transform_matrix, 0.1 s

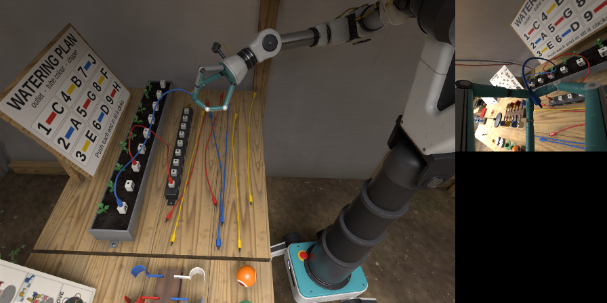R 517 -287 288, 83 41 -38, -28 -27 -92, 8, tips 0 -9 165, 12 9 168, -7 1 165. Base. Camera 473 331 786, -8 -65 -76, -99 11 1
matrix: 0.483 -0.284 0.828 0.517 -0.869 -0.271 0.414 -0.287 0.107 -0.920 -0.378 0.288; gripper: 0.008; thumb: 0.000 -0.009 0.165; index: 0.012 0.009 0.168; middle: -0.007 0.001 0.165
base: 0.000 0.000 0.000

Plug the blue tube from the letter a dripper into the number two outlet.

matrix: 0.395 -0.066 0.916 0.577 -0.913 -0.140 0.383 -0.263 0.103 -0.988 -0.116 0.338; gripper: 0.000; thumb: 0.000 -0.004 0.163; index: 0.001 0.001 0.162; middle: -0.001 0.000 0.162
